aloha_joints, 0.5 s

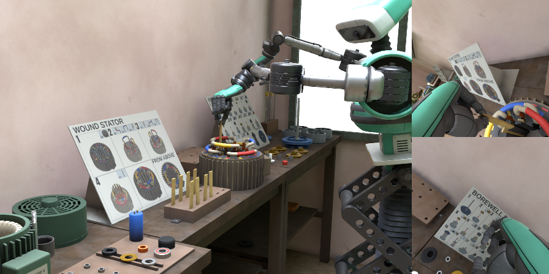R joints 147 82 -121 96 84 -80 27, 501 -473 1064, -12 3 -99, 96 -26 -12, 12, tips 18 28 107, 17 67 107, 7 43 74, -10 40 65, -22 39 59. L joints 101 -1 -89 69 48 -110 94, 578 -23 977, 1 23 -97, -82 -56 -14, 0, tips 15 -38 124, 17 -53 126, 6 -44 69, -10 -41 61, -22 -40 55. Torso joints 221. Base. Camera 260 1711 1250, 21 -96 -18, -98 -21 1
[1.756, -0.024, -1.561, 1.208, 0.842, -1.916, 1.632, 0.00, 0.015, -0.038, 0.124, 0.017, -0.053, 0.126, 0.006, -0.044, 0.069, -0.010, -0.041, 0.061, -0.022, -0.040, 0.055, 2.566, 1.435, -2.113, 1.669, 1.464, -1.391, 0.477, 0.12, 0.018, 0.028, 0.107, 0.017, 0.067, 0.107, 0.007, 0.043, 0.074, -0.010, 0.040, 0.065, -0.022, 0.039, 0.059, 0.221, 0.000, 0.000, 0.000]

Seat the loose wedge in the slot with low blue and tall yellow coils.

[1.763, -0.027, -1.556, 1.197, 0.841, -1.916, 1.620, 0.00, 0.016, -0.043, 0.123, 0.017, -0.048, 0.124, 0.006, -0.044, 0.069, -0.010, -0.041, 0.061, -0.021, -0.040, 0.055, 2.566, 1.435, -2.113, 1.669, 1.464, -1.391, 0.477, 0.13, 0.017, 0.028, 0.107, 0.017, 0.067, 0.107, 0.007, 0.043, 0.074, -0.010, 0.040, 0.065, -0.021, 0.039, 0.059, 0.221, 0.000, 0.000, 0.000]
